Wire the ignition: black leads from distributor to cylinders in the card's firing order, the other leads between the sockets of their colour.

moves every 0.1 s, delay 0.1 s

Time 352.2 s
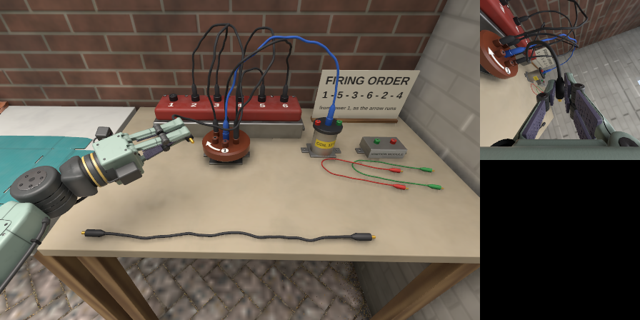C541 R468568352579490560514407466015e412585226

R509509535513478528500e499469512
R510514532513481531500e499468516
R510514529513483532500
R510514525514485532500
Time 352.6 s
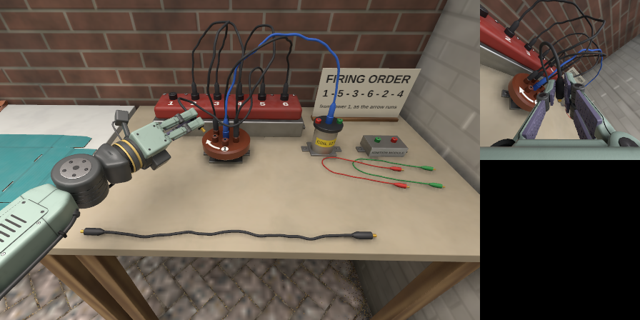C541 R471572368556504582559429463015e412573230

R510514521514487533500
R512514517513488534500e510453528
R514513514512490533500e513452530
R513511514509494525500e512464531
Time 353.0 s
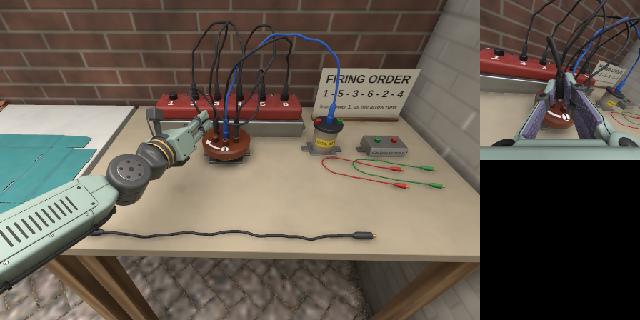C541 R475578377536508593591472468015e414557240

R511509517506497516500e507483531
R508508516e502499525
R506507513e499505517
Re499504507
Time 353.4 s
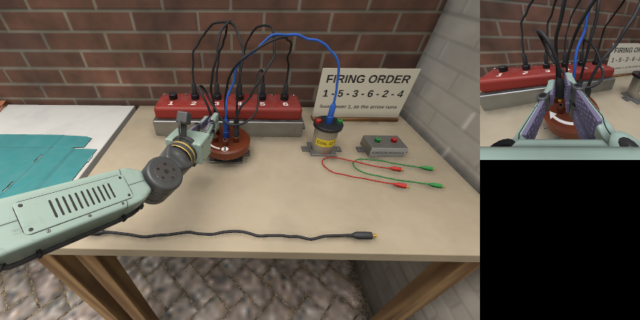C541 R479582384528507596596500472015e417548252

R501501502
hold
R500500500500500501500
R500500500
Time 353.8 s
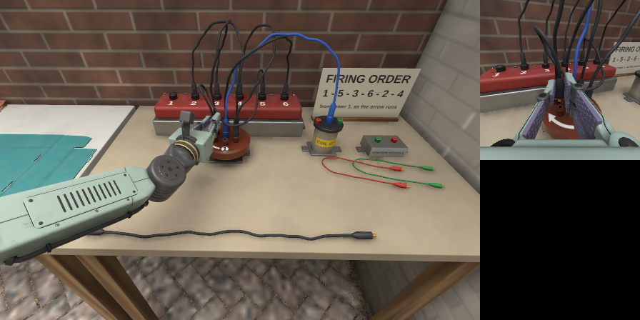C541 R480583385528507596596500472015e417549255

hold
R501501500
R501505500500500499500
R502509500
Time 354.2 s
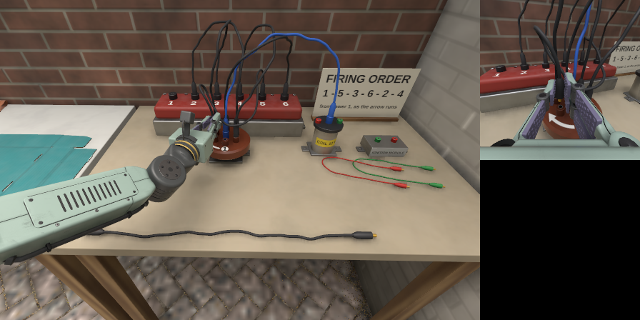C541 R480583385527508596596500473015e417549255

R501510500
R500509500
R500510500
R500512501
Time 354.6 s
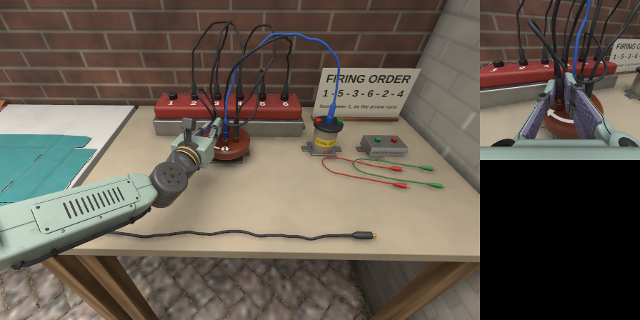C541 R480587385527507596596500473015e415553256

R500515501498500501500
R500518502496500501500
R500517502
R500513501
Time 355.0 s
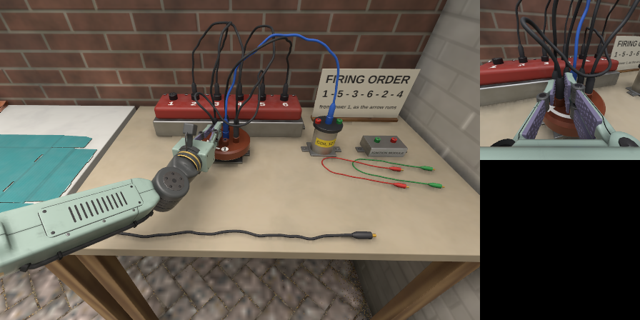C541 R480590386527507596596500473015e415556258

R500506501497500500500
R500499500499500500500
R500498500
hold
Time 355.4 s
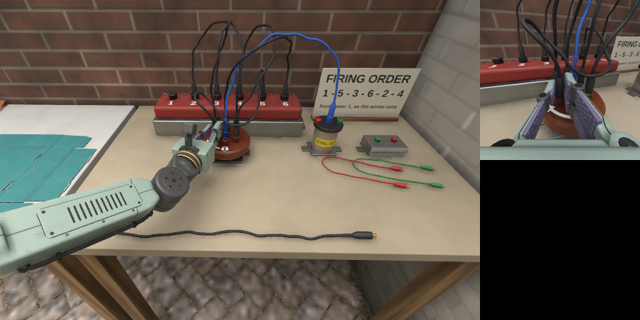C541 R480589385527507596596500473015e415555256

hold
R500498500501500500510
R500498500501500500509
hold
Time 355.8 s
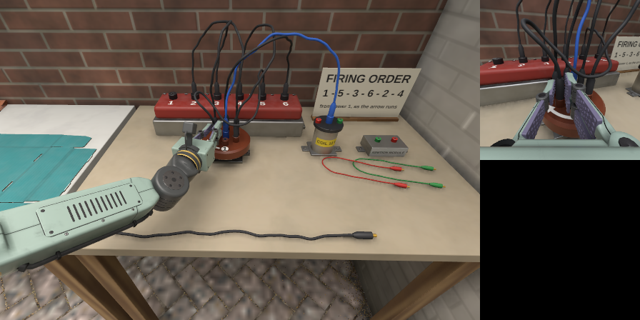C541 R480589385527507596596500473018e415555256

hold
R498499494
R495497482
R492494475497503500500
